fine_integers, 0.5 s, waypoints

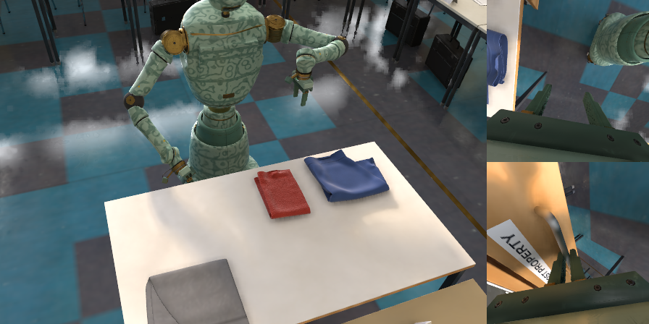R 567 -267 698, 75 42 -51, -57 0 -82, 10. L 399 255 980, -1 1 -100, -100 -8 1, 61. Base. Camera 1823 -553 2150, -67 26 -70, 33 94 4
56681,-26651,69789,-16793,13365,-4638,977,39931,25542,98034,23022,-21347,-165,6110,0,0,0

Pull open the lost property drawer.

55555,-26652,69528,-16789,13425,-4586,28,39952,25516,98025,23020,-21348,-171,6110,-24,15,-6
